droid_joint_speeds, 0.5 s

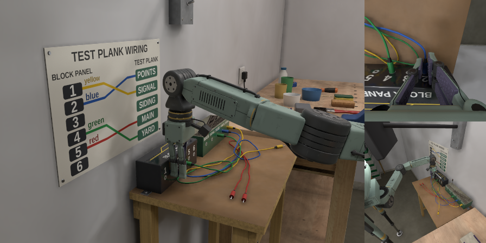R joints -57 102 83 73 -100 -100 -18, 793 208 912, 0 0 -100, -3 100 0, 11. Torso joints 588. Base. Camera 409 970 1304, 43 -86 -28, -90 -45 0

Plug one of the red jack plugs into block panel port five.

[-0.01, 0.01, -0.02, 0.01, -0.01, -0.02, -0.02, 0.71, 0.000, -0.001, 0.000, 0.000]
